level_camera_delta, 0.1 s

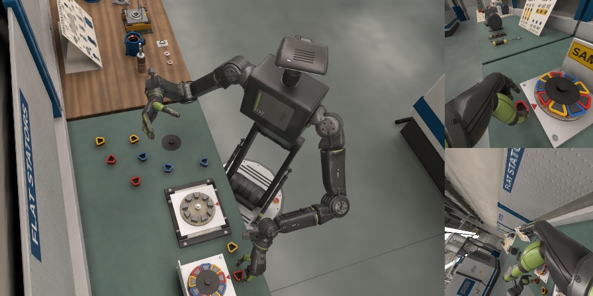R -73 1091 780, 67 -15 -73, -73 4 -68, 96, tips 15 -12 123, 21 106 124, 4 106 125, -13 107 122, -28 104 102. L 258 1479 361, -48 87 -11, -22 0 97, 29, tips 15 -16 124, 15 -77 126, 6 -43 74, -10 -40 66, -21 -39 60. Base. Camera 1551, 11 84 53, 99 -12 0

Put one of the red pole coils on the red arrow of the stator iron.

R500500500500500500500 L501504500500500499501t500500500i500500500m500500500r500500500l500500500 B500500500
